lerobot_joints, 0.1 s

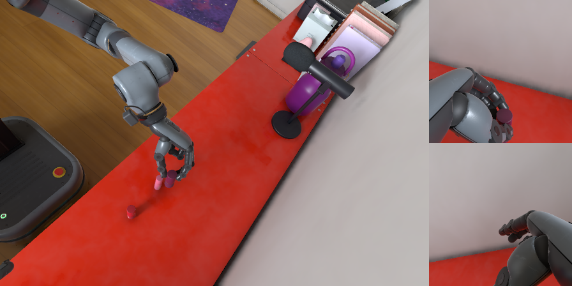R joints 29 56 -12 116 -123 62 -102, 577 -99 937, 24 72 -65, 95 -32 -1, 96, tips 17 -13 122, 29 106 124, 6 107 125, -18 107 121. L joints 7 42 4 117 -145 70 -111, 582 234 819, 37 -50 -78, -79 -61 1, 16, tips 17 -30 123, 25 -64 124, 6 -62 125, -13 -42 56. Torso joints 491. Camera 673 22 1411, -9 51 -86, 77 58 26
{"right_j1.pos": 29.0, "right_j2.pos": 56.0, "right_j3.pos": -11.6, "right_j4.pos": 116.2, "right_j5.pos": -123.1, "right_j6.pos": 61.7, "right_j7.pos": -101.9, "right_grip.pos": 100, "right_thumb_x.pos": 16.8, "right_thumb_y.pos": -12.7, "right_thumb_z.pos": 121.9, "right_index_x.pos": 29.1, "right_index_y.pos": 105.9, "right_index_z.pos": 123.5, "right_middle_x.pos": 5.6, "right_middle_y.pos": 107.0, "right_middle_z.pos": 124.6, "right_ring_x.pos": -18.0, "right_ring_y.pos": 106.8, "right_ring_z.pos": 121.1, "left_j1.pos": 7.1, "left_j2.pos": 42.0, "left_j3.pos": 4.2, "left_j4.pos": 117.3, "left_j5.pos": -145.3, "left_j6.pos": 70.0, "left_j7.pos": -110.9, "left_grip.pos": 17, "left_thumb_x.pos": 17.0, "left_thumb_y.pos": -30.4, "left_thumb_z.pos": 123.5, "left_index_x.pos": 25.1, "left_index_y.pos": -64.3, "left_index_z.pos": 124.4, "left_middle_x.pos": 5.6, "left_middle_y.pos": -62.2, "left_middle_z.pos": 124.7, "left_ring_x.pos": -13.5, "left_ring_y.pos": -41.9, "left_ring_z.pos": 56.4, "t1.pos": 491.2}

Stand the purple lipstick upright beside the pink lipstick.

{"right_j1.pos": 29.1, "right_j2.pos": 56.0, "right_j3.pos": -11.6, "right_j4.pos": 116.2, "right_j5.pos": -123.1, "right_j6.pos": 61.7, "right_j7.pos": -101.9, "right_grip.pos": 100, "right_thumb_x.pos": 16.8, "right_thumb_y.pos": -12.7, "right_thumb_z.pos": 121.9, "right_index_x.pos": 29.1, "right_index_y.pos": 105.9, "right_index_z.pos": 123.5, "right_middle_x.pos": 5.6, "right_middle_y.pos": 107.0, "right_middle_z.pos": 124.6, "right_ring_x.pos": -18.0, "right_ring_y.pos": 106.8, "right_ring_z.pos": 121.1, "left_j1.pos": -0.1, "left_j2.pos": 44.0, "left_j3.pos": 9.6, "left_j4.pos": 116.9, "left_j5.pos": -142.2, "left_j6.pos": 66.2, "left_j7.pos": -113.7, "left_grip.pos": 2, "left_thumb_x.pos": 17.7, "left_thumb_y.pos": -40.2, "left_thumb_z.pos": 120.6, "left_index_x.pos": 24.1, "left_index_y.pos": -58.5, "left_index_z.pos": 122.7, "left_middle_x.pos": 5.6, "left_middle_y.pos": -56.4, "left_middle_z.pos": 122.6, "left_ring_x.pos": -13.3, "left_ring_y.pos": -41.9, "left_ring_z.pos": 56.3, "t1.pos": 491.1}
